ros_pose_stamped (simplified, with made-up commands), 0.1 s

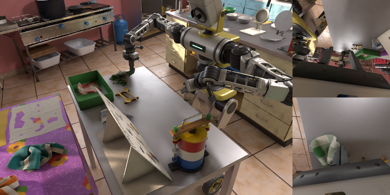R 294 -423 89, 0 2 -100, -23 97 2, 2. L 298 154 207, -13 -69 -71, 98 -18 0, 51. Base. Camera 920 800 757, -43 -71 -56, -85 53 -4
right_pose: {position: {x: 0.2938, y: -0.4228, z: 0.0892}, orientation: {x: 0.117, y: -0.993, z: -0.008, w: 0.000}}
right_gripper: {position: 0.0019}
left_pose: {position: {x: 0.2983, y: 0.1544, z: 0.2071}, orientation: {x: 0.710, y: 0.591, z: -0.294, w: 0.244}}
left_gripper: {position: 0.0508}
base: {forward: 0.0000, left: 0.0000, turn_left: 0.000}

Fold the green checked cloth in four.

right_pose: {position: {x: 0.2915, y: -0.4286, z: 0.1251}, orientation: {x: 0.074, y: -0.997, z: -0.003, w: 0.004}}
right_gripper: {position: 0.0000}
left_pose: {position: {x: 0.2984, y: 0.1545, z: 0.2076}, orientation: {x: 0.711, y: 0.591, z: -0.294, w: 0.244}}
base: {forward: 0.0001, left: 0.0000, turn_left: 0.000}
